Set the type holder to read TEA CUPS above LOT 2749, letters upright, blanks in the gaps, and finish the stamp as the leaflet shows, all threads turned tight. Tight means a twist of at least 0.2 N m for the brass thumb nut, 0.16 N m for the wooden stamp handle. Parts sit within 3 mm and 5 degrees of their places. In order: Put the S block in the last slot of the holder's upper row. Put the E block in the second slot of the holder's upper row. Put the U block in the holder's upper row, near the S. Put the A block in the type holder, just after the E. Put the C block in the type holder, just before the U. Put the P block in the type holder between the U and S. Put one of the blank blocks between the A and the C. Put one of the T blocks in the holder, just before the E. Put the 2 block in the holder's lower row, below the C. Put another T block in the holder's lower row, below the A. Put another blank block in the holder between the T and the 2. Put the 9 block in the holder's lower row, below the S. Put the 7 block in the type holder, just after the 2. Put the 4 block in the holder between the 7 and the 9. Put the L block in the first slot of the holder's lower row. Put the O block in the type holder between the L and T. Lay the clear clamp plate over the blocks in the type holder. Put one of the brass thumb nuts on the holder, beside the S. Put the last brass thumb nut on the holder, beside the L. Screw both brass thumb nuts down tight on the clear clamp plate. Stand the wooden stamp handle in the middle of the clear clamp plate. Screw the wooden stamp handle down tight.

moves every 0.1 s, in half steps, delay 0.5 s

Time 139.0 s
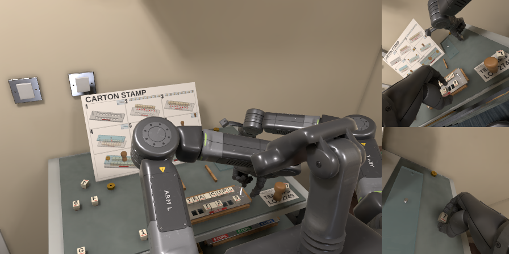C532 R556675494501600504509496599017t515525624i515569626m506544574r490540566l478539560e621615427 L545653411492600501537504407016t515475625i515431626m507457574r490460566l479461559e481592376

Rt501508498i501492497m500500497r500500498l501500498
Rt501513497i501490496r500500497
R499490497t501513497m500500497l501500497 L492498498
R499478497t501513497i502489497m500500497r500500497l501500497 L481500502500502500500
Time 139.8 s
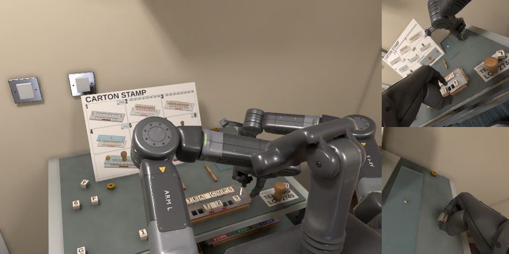C532 R556674494501600504509496599009t515529624i515562625m506544572r490540564l479539558e621615427 L545653411492600501537504407016t515475625i515431626m507457574r490460566l479461559e480593376

R461478380500480500500m500500497r500501497l500501498 L373506523501518498500
R459492371500478500500e513482491 L368506524501518498500e383540420
R458498368498476499500m500500497l500501498e504482493 L367508526501518498500e395536411
R458500368498476499500e494480495 L367506526501518498500
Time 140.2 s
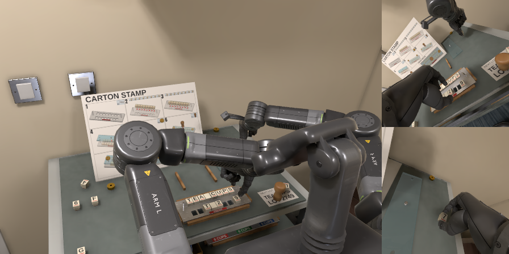C532 R554664489500600505506495600009t515529624i516562626m506544568r490540560l479539555e623609425 L532654414493600502531504405016t515475625i515431626m507457574r490460566l479461559e466595372

R457498370498476499500m500501498r499501499l500501499 L368506524501518498500
R456500367498476499500 L368506524503516499500
R458504368498478499500 L367508526503516499500
R458504372500478500500m500500499r500501499l500501499e450480502 L367506526501518498500
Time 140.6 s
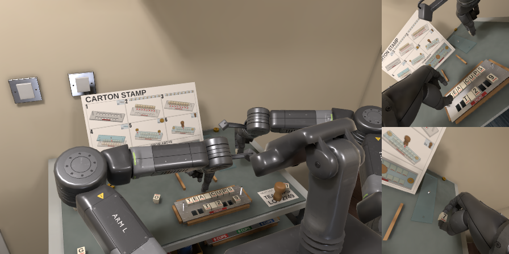C532 R547661467500600505493495600009t515529624i516562626m506544566r490541558l479540553e626606423 L508655419494600503520504402016t515475625i515431626m507457574r490460566l479461559e447601360

R464514391498480499500e445484502 L369506527501518498500
R476532421498486499500e454498507 L369506527501518498500
R487540454497492501500 L369506527501518498500
R496536480 L371506526502518501500
